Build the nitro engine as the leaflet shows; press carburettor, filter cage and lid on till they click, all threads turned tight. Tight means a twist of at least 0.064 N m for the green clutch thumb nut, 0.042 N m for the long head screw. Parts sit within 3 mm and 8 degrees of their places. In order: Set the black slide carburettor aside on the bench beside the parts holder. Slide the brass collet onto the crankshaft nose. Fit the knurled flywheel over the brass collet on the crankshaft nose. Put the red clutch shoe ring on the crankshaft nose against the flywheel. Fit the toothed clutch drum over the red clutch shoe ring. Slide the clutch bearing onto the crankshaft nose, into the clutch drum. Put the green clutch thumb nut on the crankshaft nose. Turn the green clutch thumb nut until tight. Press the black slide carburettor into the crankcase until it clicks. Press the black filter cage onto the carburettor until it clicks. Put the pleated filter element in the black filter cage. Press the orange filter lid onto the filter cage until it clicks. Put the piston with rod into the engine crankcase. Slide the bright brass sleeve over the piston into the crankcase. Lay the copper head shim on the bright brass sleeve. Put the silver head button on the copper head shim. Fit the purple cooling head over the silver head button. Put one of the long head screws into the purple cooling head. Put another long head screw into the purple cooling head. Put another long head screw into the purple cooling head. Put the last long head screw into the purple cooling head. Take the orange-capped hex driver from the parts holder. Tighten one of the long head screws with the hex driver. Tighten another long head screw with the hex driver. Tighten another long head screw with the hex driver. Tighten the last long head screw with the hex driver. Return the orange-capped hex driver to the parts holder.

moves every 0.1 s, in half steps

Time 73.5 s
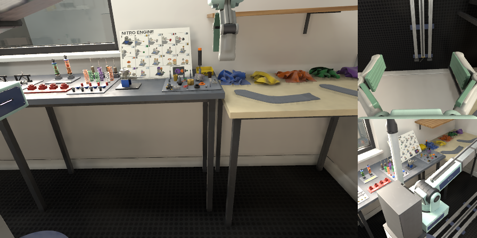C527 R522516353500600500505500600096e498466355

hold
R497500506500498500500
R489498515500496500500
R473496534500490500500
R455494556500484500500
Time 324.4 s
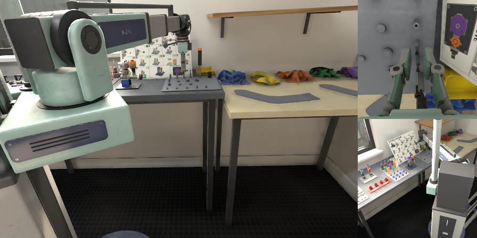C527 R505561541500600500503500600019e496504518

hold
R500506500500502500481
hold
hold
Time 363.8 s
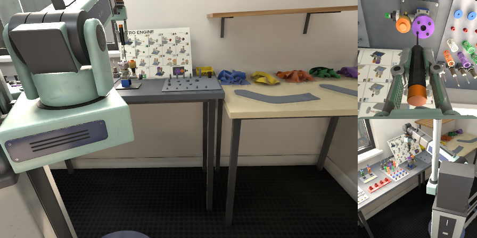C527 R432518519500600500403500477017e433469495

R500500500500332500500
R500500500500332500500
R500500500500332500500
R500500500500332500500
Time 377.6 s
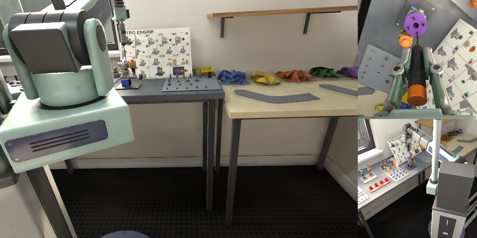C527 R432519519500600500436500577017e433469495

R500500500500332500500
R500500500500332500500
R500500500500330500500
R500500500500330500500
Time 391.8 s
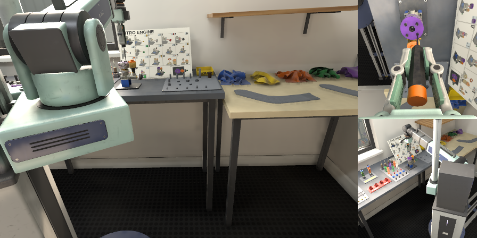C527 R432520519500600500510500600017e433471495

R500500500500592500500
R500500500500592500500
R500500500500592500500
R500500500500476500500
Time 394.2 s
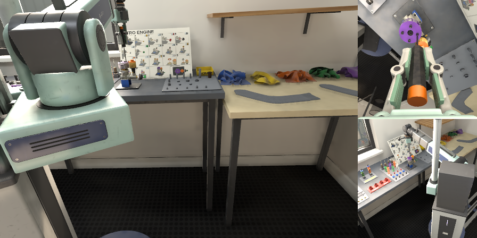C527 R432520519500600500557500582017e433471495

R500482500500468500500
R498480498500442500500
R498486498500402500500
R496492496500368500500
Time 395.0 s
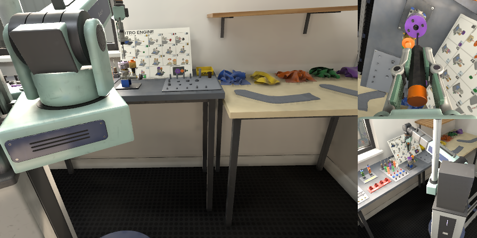C527 R431517518500600500447500585017e432468494

R491498491500340500500
R491498491500340500500
R491500491500340500500
R491500491500340500500
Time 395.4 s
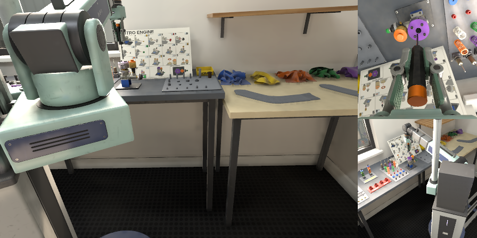C527 R430517516500600500401500517017e431468493

R489500489500340500500
R489500489500340500500
R489500489500340500500
R489500491500340500500
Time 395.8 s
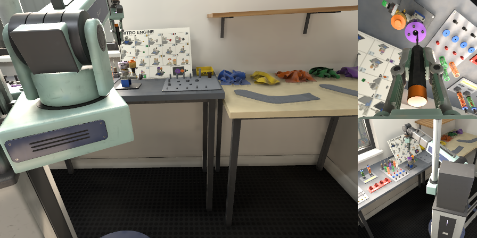C527 R428517515500600500422500438017e430468491

R489500491500340500500
R491500493500340500500
R491500493500340500500
R494502495500340500500
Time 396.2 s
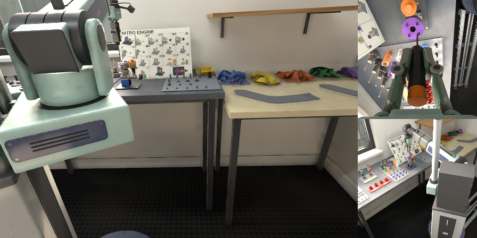C527 R427517514500600500495500400017e429468490

R494502495500340500500
R496502496500340500500
R496502496500340500500
R498500498500340500500
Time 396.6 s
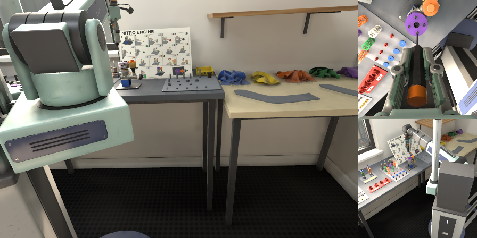C527 R426518513500600500571500430017e428468489

R498500500500348500500
R500500500500386500500
R500500500500432500500
hold
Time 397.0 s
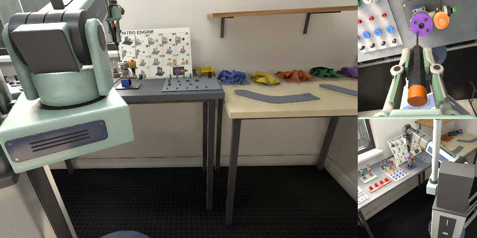C527 R426518513500600500598500481017e428468489

hold
hold
hold
R500502502500506500500
R502506502500510500500
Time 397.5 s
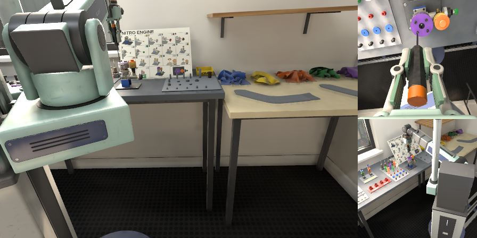C527 R426518513500600500599500483017e428469489

R502510502500510500500
R502512502500514500500
R500510500500554500500
R500506500500600500500
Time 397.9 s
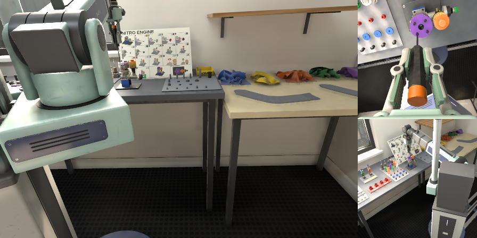C527 R426519513500600500596500473017e428470489

R500506500500640500500
R500506500500658500500
R498506500500666500500
R498506498500670500500
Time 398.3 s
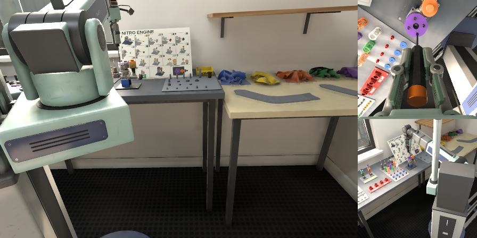C527 R426519513500600500552500414017e428470489

R500506498500672500500
R500506498500672500500
R500506498500672500500
R500506500500672500500
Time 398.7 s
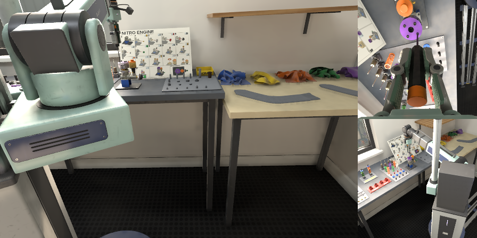C527 R426519513500600500465500406017e428470489

R500506500500672500500
R498506500500672502500
R498506500500670502500
R498506500500670502500
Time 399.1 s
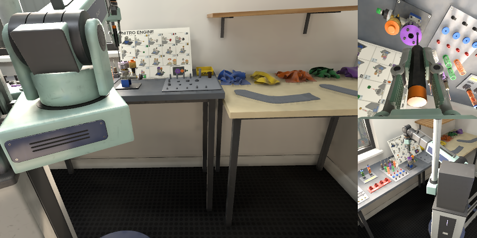C527 R426519513500600500405500469017e428470489

R498506500500670500500
R498506500500666500500
R498506502500638500500
R500506502500606502500
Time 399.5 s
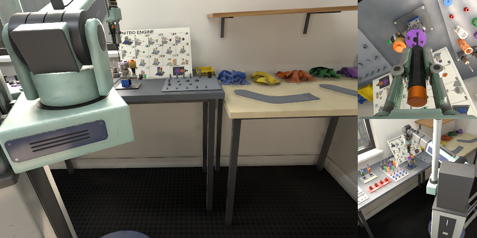C527 R426519513501600500414501552017e428470489

R500506502500580502500
R500506502502566502500
R500506502502560500500
R500506500502564500500
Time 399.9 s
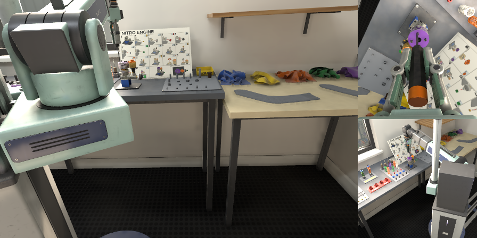C527 R426519513500600500441500581017e428470489

R500506500500590500500
R500506500500622500500
R498506500500650500500
R498506500500664500500
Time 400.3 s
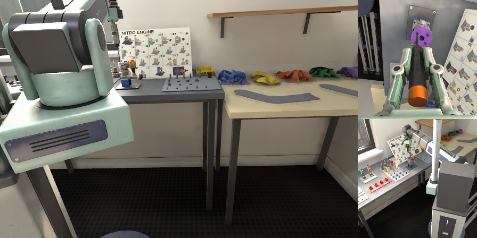C527 R426519513500600500492500600017e428470489

R498506500502670500500
R500506500502670500500
R500506500502664500500
R500504502500648502500
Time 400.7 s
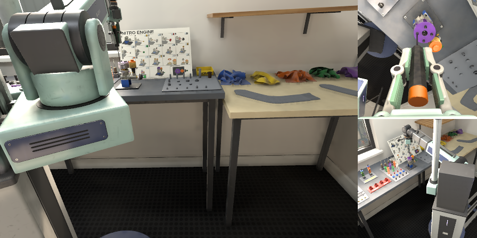C527 R426519513501600500572500569017e428470489

R500500502
R500496502500536500500
R498494500502458500500
R498494498500398500500
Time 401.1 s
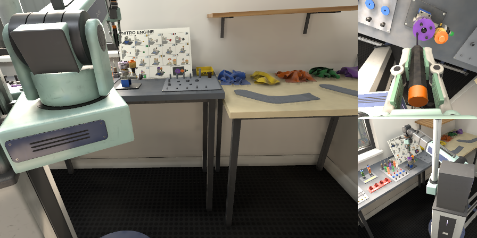C527 R426519513500600500591500542017e428469489

R500496500500360500500
R500498500500342500500
R500498500500336500500
R500500500500332500500
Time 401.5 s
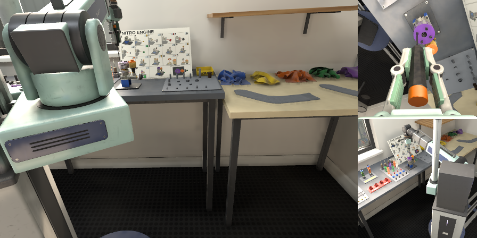C527 R426518513500600500536500593017e428469489

R500500500500332500500
R500500500500332500500
R500500500500332500500
R500500500500332500500
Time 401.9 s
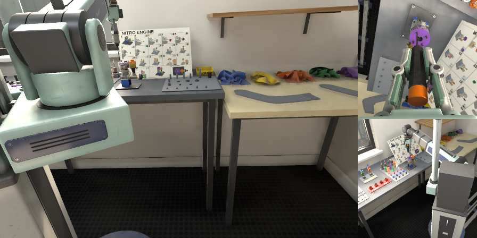C527 R426518513500600500451500587017e428469489

R500500500500332500500
R500500498500332500500
R500500498500332500500
R500500498500330500500
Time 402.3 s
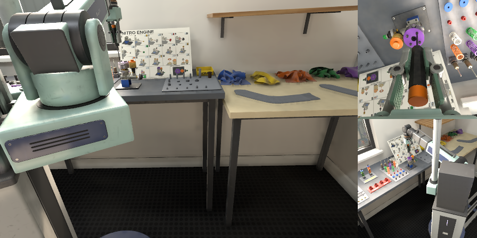C527 R426518513500600500401500517017e428469489

R500500500500330500500
R500500500500330498500
R502500500500332498500
R502500500500332500500
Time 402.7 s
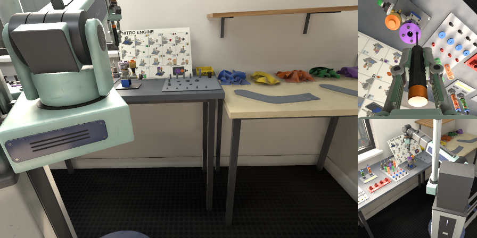C527 R426518513500600500425500434017e428469489

R502500500500332500500
R500500502500332500500
R500500502500332500500
R500500502500332500500
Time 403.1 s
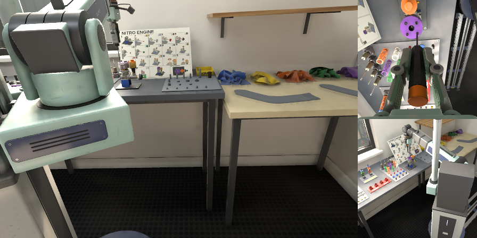C527 R426518513500600500504500400017e428469489

R500500502500330500500
R500500500500330500500
R500500500500330500500
R500500500500340500500
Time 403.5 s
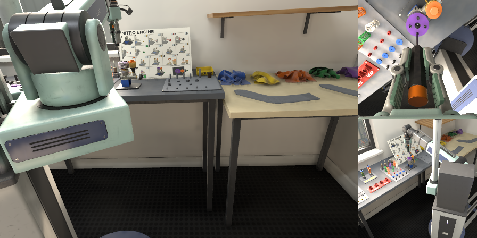C527 R426518513500600500580500441017e428469489

R500500500500382500500
R500500500500430500500
hold
R500498500500488500500
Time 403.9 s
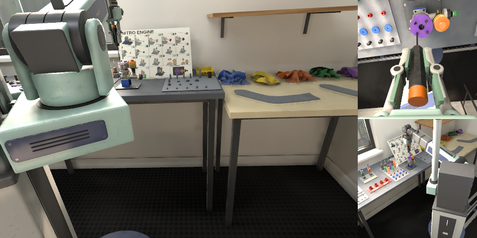C527 R426518513500600500599500487017e428469489

hold
hold
R500500500
R500502500
R500506500500506500500
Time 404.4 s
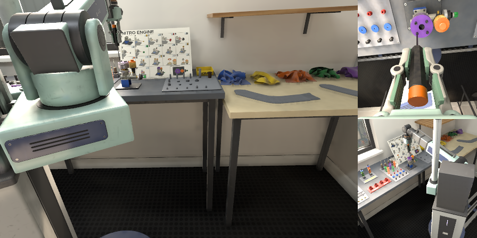C527 R426518513500600500599500489017e428469489

R500512500500520500500
R500512500500560500500
R500508500500606500500
R500506498500642500500
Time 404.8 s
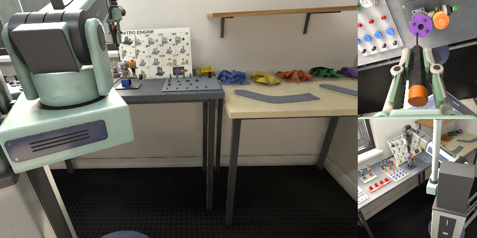C527 R426519513500600500594500466017e428470489

R500506498500660500500
R500508498500668500500
R500508498500670500500
R500508500498672500500
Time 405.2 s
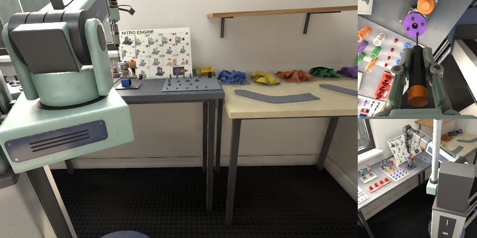C527 R426519513500600500537501407017e428470489

R500508500498672500500
R500508502500672500500
R500508502500670500500
R498502502500670500500
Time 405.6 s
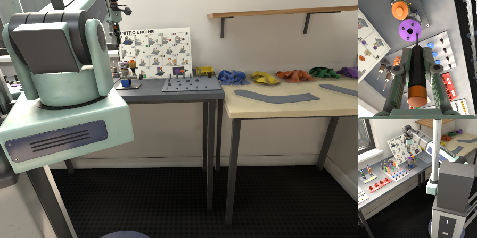C527 R426520513500600500450500414017e428470489

R500502502500670500500
R500502502500672500500
R500502500500672500500
R500502500502672500500
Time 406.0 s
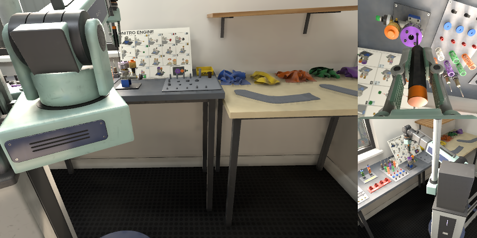C527 R426520513500600500401500485017e428470489

R500502500500670500500
R500502500500670500500
R500502502500670500500
R500502500500670500500
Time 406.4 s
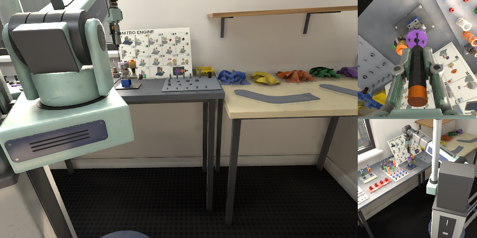C527 R426520513500600500427500568017e428470489

R500502500500670500500
R500502500500672500500
R500502500500672500500
R500502500500672500500
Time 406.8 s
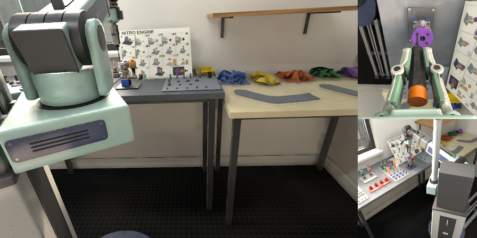C527 R426520513500600500508500600017e428470489

R500502500500670500500
R500502500500670500500
R500502500500660500500
R498496500
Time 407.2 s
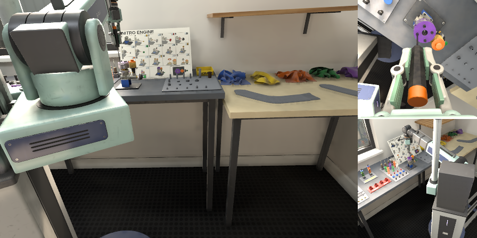C527 R426520513500600500582500557017e428470489

R498492500500544500500
R498490500500462500500
R500490500500400500500
R500494500500360500500
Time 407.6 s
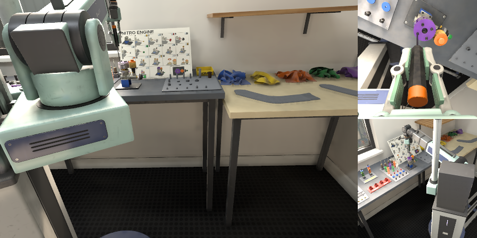C527 R426519513500600500584500554017e428469489

R502498500500342500500
R500500500500336500500
R500500500500332500500
R498500500500332500500
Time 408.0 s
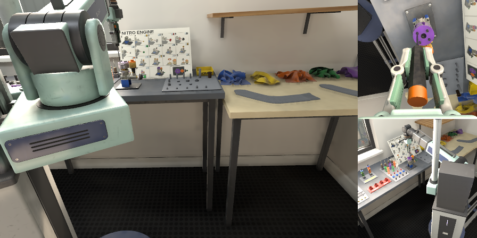C527 R426518513500600500515500599017e428469489

R498500500500332500500
R498500500500332500500
R500500500500332500500
R500500500500332500500
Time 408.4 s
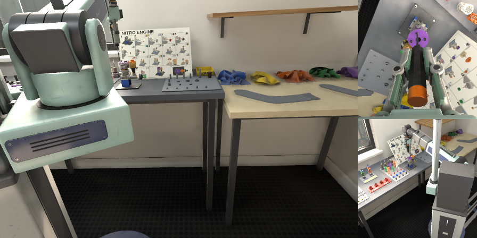C527 R426518513500600500433500574017e428469489

R500500498500332500500
R500500498500330500500
R500500498500330498500
R502500500500330498500
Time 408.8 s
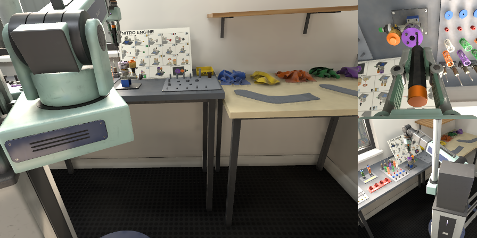C527 R426518513500600500400500494017e428469489

R502500500500332498500
R502500500500332500500
R502500500498332500500
R502500500500332500500
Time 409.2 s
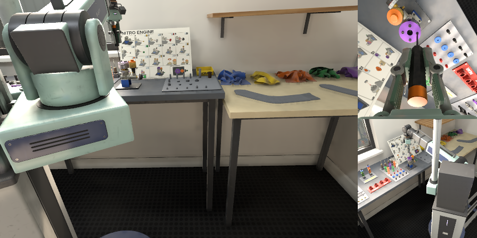C527 R426519513500600500441500419017e428469489

R500500500500332500500
R500500500500332500500
R500500502500330500500
R500500502500330500500
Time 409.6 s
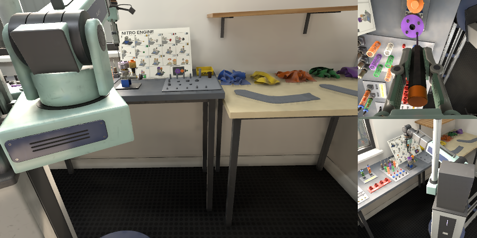C527 R426519513500600500526500403017e428469489

R502500502500330500500
R500500502500332500500
R500500502500340500500
R500500500500382500500
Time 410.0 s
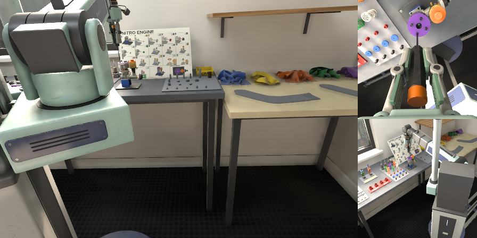C527 R426519513500600500591500459017e428469489

R500498500500428500500
hold
hold
R500500500
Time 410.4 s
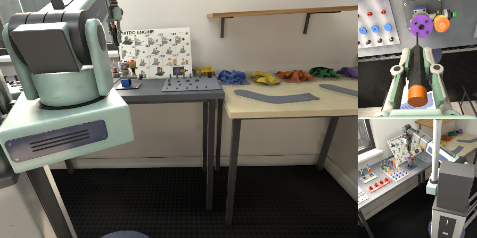C527 R426518513500600500599500489017e428469489

hold
R500502500
R500506500500506500500
R500510500500520500500
R500510500500560500500
